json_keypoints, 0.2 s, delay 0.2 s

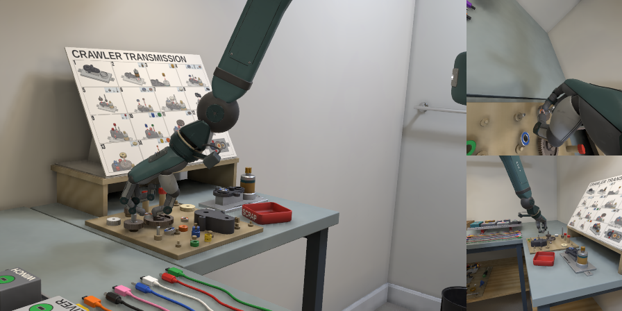R 653 187 45, 11 -13 -99, 88 48 4, 3, tips 18 33 106, 18 59 108, 6 44 63. Base. Camera 125 1036 336, 39 -91 -17, -92 -40 5
{"arm": {"points": [639.8, 201.8, 163.4, 642.9, 181.2, 44.7, 663.2, 192.2, 45.6], "thumb": [18.0, 33.1, 106.4], "index": [18.3, 58.7, 108.5], "middle": [6.4, 43.7, 63.4]}, "base": [0.0, 0.0, 0.000]}

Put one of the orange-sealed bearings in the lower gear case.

{"arm": {"points": [631.9, 112.9, 179.3, 633.6, 92.9, 60.6, 652.3, 99.9, 61.4], "thumb": [18.0, 38.8, 103.3], "index": [19.4, 51.7, 104.5], "middle": [6.5, 44.4, 62.9]}, "base": [0.2, 0.0, 0.000]}
